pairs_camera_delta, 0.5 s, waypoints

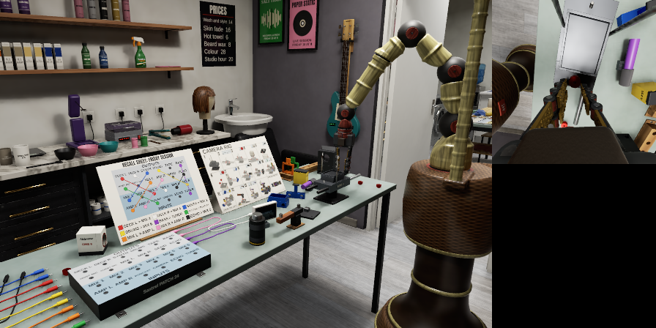R 466 27 1756, 0 96 26, -85 -14 51, 29. Base. Camera 629, -1 -96 -27

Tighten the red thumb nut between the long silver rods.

position x=-12 y=+4 z=-15 rotation rx=+0.0 ry=+0.1 rz=-0.1 | base forward=+0 left=+0 turn_left=+0.0
